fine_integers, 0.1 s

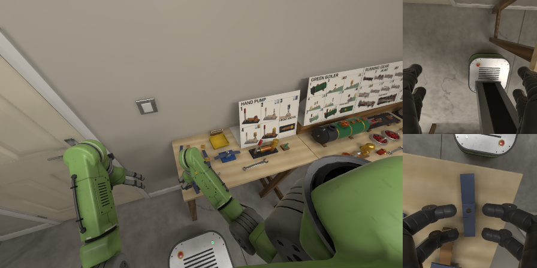R 398 -67 27, 0 0 -100, -18 98 0, 30, tips 18 -23 130, 18 23 130, -18 23 130, -18 -23 131. L 402 222 179, 0 0 -100, 0 -100 0, 126, tips 18 74 147, 18 -74 147, -18 -74 147, -18 74 147. Base. Camera 105 -22 781, 61 -19 -77, -30 -95 0
39769,-6723,2715,-2781,31291,38,3003,1842,-2314,13001,1842,2289,13019,-1842,2306,13047,-1842,-2289,13070,40169,22186,17867,31414,1,-21,12610,1843,7400,14657,1842,-7408,14653,-1842,-7407,14654,-1842,7407,14654,0,0,0

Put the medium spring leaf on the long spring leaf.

39702,-6865,1966,-2780,31279,40,2986,1842,-2307,13002,1842,2300,13011,-1842,2317,13039,-1842,-2351,13060,40187,22192,17856,31418,1,-17,12610,1843,7400,14657,1842,-7408,14653,-1842,-7407,14654,-1842,7407,14654,-9,-15,0
